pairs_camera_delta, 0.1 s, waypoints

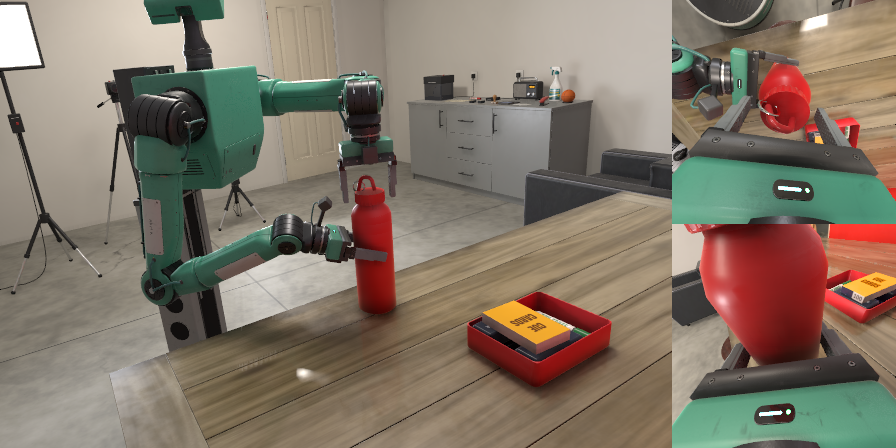R 94 56 1121, 97 16 18, 13 31 -94, 89. L 74 -67 1078, 9 94 33, 99 -13 11, 95. Camera 576, -9 -94 -32

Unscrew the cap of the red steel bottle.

R: position x=-1 y=-1 z=-1 rotation rx=+0.0 ry=+0.0 rz=-0.2 grip=-10 | L: position x=+0 y=-1 z=+0 rotation rx=-0.1 ry=-0.4 rz=-0.2
